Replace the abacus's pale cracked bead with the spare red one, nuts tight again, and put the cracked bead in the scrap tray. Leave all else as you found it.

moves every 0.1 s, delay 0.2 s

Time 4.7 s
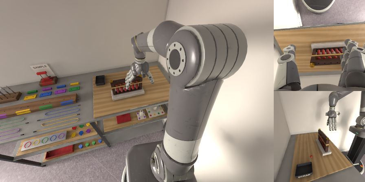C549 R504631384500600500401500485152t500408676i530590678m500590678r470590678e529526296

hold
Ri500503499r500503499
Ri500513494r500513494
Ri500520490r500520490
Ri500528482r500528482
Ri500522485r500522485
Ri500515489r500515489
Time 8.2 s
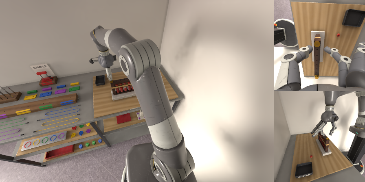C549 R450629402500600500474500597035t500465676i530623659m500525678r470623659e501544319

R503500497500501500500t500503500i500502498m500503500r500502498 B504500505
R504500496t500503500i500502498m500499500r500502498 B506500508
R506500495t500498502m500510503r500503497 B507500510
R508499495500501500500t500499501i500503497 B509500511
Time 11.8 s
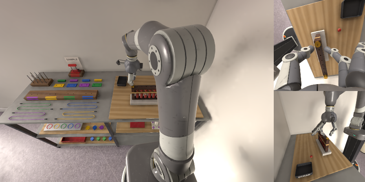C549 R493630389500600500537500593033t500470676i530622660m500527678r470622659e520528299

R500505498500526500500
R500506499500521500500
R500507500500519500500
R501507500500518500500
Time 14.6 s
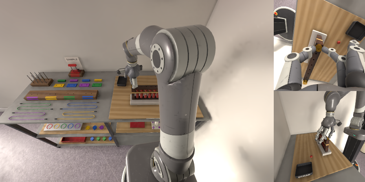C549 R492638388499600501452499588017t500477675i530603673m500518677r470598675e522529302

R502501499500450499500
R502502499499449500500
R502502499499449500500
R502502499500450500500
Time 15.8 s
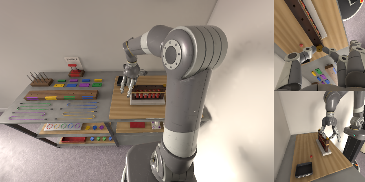C549 R492638387500600500465500406020t500478675i530604673m500521678r470594676e529529305

Rt500495500m500503500
R500500500500504500500t500495501i500510493m500505500r500512494
R499500500500522500500i500510493r500521488
R499500500500541500500t500497501i500518487
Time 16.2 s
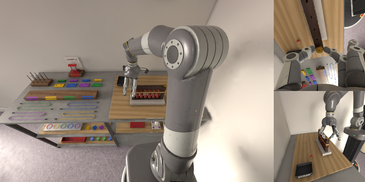C549 R493639387500600500471500404028t500473675i530601675m500525678r470597674e530529305

R499499500500548500500i500513491r500513491
R499499500500548500500r500509493
R499500500500548500500i500513489r500507495
R500500500500548500500
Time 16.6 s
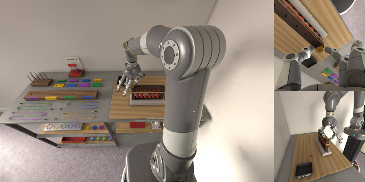C549 R492638387499600500413499452033t500471676i530617664m500528678r470619661e527529304

R500500500500548500500r500504497
R500500500500548500500r500503498
R500500501500548500500
R501500501500548500500
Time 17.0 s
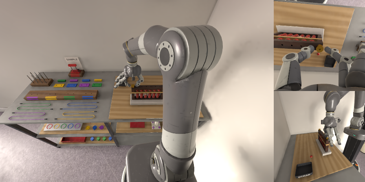C549 R492638387500600500403500524033t500471676i530624657m500528678r470625657e525529303

R501500500500549500500
R500500500500548500500
R500500500500548500500
R500500500500548500500
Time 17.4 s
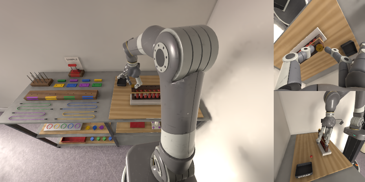C549 R492638388500600500438500579033t500471676i530624657m500528678r470625657e523529303

R500500500500548500500
R500500500500548500500
R501500500500548500500
R501500500500548500500
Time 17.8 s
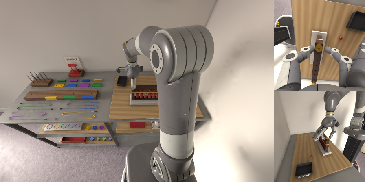C549 R493639388500600500509500600033t500471676i530624657m500528678r470625657e521529302

R501500500500548500500
R500500500500548500500
R500500500500549500500
R501500500500550500500
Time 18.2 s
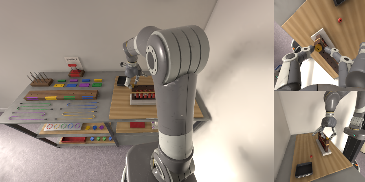C549 R493639388500600500574500567033t500471676i530624657m500528678r470625657e518529301

R501500500500550499500
R500500500500550499500
R500500499500550500500
R500500499500550500500t500505500m500496500
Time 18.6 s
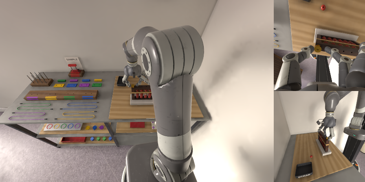C549 R493639388501600500599499485034t500470676i530624657m500528678r470625657e516529301

R500499499500550500500
R500499500500550499500t500505500m500496500
R500500499500550499500t500500499m500496500
R500500499500549500500m500496500
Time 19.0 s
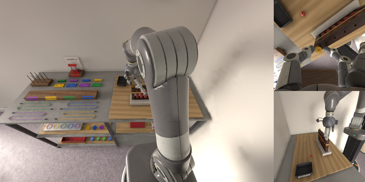C549 R493638387501600499560499420026t500474676i530624657m500524678r470625657e513530300

R500500500500533500500t500499500m500496500e492501497
R500500500500512500500t500504499i500499501m500498499r500499501
Rt500501500i500501500m500499500r500499500
Rt500504500m500501500
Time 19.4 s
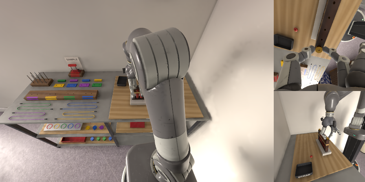C549 R493638387500600499524499403022t500474675i530624657m500520678r470625657e510530299

R500500500500498500500t500501500m500498500
R500500500500482500500t500505498i500497503m500491497r500500499
R500500500500461500500t500509497i500494505m500485495r500498502
R501500501500452500500t500510497i500490508m500484494r500495504
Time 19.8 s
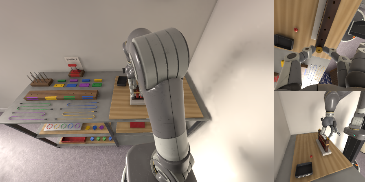C549 R493638387500600499535499406021t500476675i530624658m500520678r470619662e511530299

R501500501500450500500t500511497m500484494r500494504
R501500500500449500500i500492506r500494504
R501500500500449500500i500492505r500494504
R501500500500450500500i500492505r500492505
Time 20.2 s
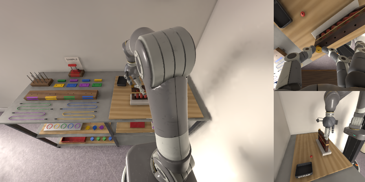C549 R493638388501600500590499457018t500476675i530614666m500517677r470612667e514530300

R501500500500450500500i500492505m500486495r500492505
R501501499500450500500i500492505
R501501499500450500500i500492504r500495503
R502500499499450500500
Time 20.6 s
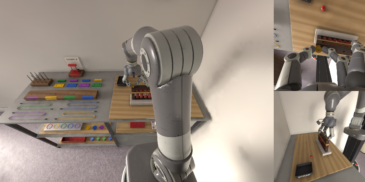C549 R493638388501600501594499533018t500476676i530604672m500517677r470604672e517529300

R502501499499451500500
R502501499500451500500t500512496i500496502
R503501499500452500500
R503501499500452500500
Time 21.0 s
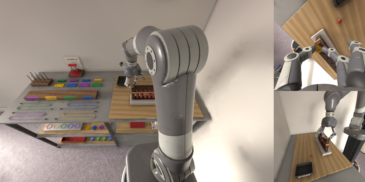C549 R492638388500600501544499590018t500476676i530598675m500517677r470601674e519529301

R503501499500452500500
R504501499500452499500
R504501500500452499500
R504501500500452500500
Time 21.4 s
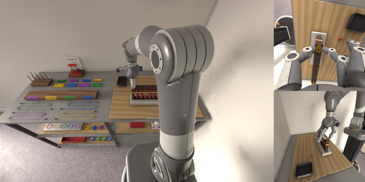C549 R492638388499600501471499596018t500477675i530595676m500518678r470601674e522529302

R504501501500452500500
R504501501500452500500
R503501501500452500500t500509497i500499500m500483494
R503501501500452499500
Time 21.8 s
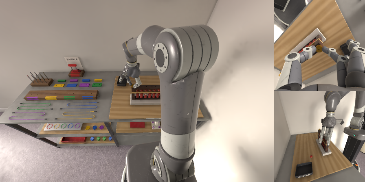C549 R492638387499600500409499542018t500478675i530595676m500519678r470601674e524529303

R503501502500452499500
R503501502500452500500
R503501502500452500500
R503501502500453500500
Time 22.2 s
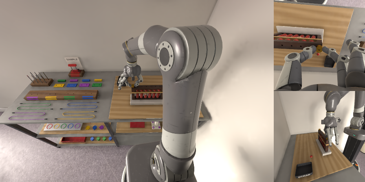C549 R492638387499600499405499469018t500478675i530594676m500519678r470601674e526529304

R502501501500452500500t500508497m500484494
R502501501500451500500t500504499m500493498
R501501501500451500500t500499500m500501500
R501501501500464500500t500498500m500502500
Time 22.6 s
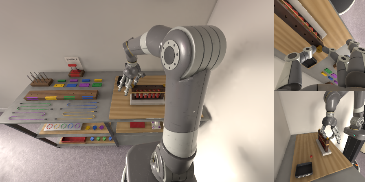C549 R493638387500600499444499417018t500478675i530594676m500520678r470601674e529529305

R501501501500484500500t500497500m500503500
R500501500t500496500m500503500
Rt500494500i500511494m500506499r500509495
R500500500500514500500t500496500i500517491r500514491
